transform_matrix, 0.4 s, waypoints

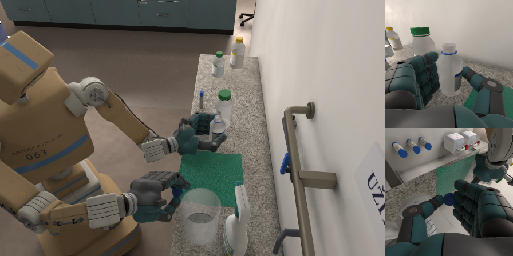R 615 237 955, -4 81 -58, -59 44 67, 22, tips 0 -25 179, 43 23 183, 14 23 183, -14 23 183, -43 23 183. L 474 544 931, 18 98 -10, 98 -18 -1, 54, tips 0 44 180, 43 -36 183, 14 -36 183, -14 -36 183, -43 -36 183. Camera 1040 -38 1735, -55 45 -70, 64 77 0
right matrix: -0.803 -0.595 -0.044 0.615 -0.373 0.444 0.815 0.237 -0.465 0.670 -0.578 0.955; gripper: 0.022; thumb: 0.000 -0.025 0.179; index: 0.043 0.023 0.183; middle: 0.014 0.023 0.183; ring: -0.014 0.023 0.183; little: -0.043 0.023 0.183
left matrix: 0.032 0.983 0.181 0.474 0.097 -0.183 0.978 0.544 0.995 -0.014 -0.101 0.931; gripper: 0.054; thumb: 0.000 0.044 0.180; index: 0.043 -0.036 0.183; middle: 0.014 -0.036 0.183; ring: -0.014 -0.036 0.183; little: -0.043 -0.036 0.183

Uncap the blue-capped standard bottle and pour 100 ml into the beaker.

right matrix: -0.862 -0.505 -0.036 0.618 -0.303 0.459 0.835 0.259 -0.406 0.731 -0.549 0.921; gripper: 0.007; thumb: 0.000 -0.007 0.172; index: 0.043 0.015 0.180; middle: 0.014 0.013 0.179; ring: -0.014 0.013 0.179; little: -0.043 0.015 0.180
left matrix: 0.035 0.983 0.180 0.474 0.098 -0.182 0.978 0.544 0.995 -0.017 -0.103 0.924; gripper: 0.040; thumb: 0.000 0.017 0.173; index: 0.043 -0.024 0.180; middle: 0.014 -0.024 0.180; ring: -0.014 -0.024 0.180; little: -0.043 -0.024 0.180
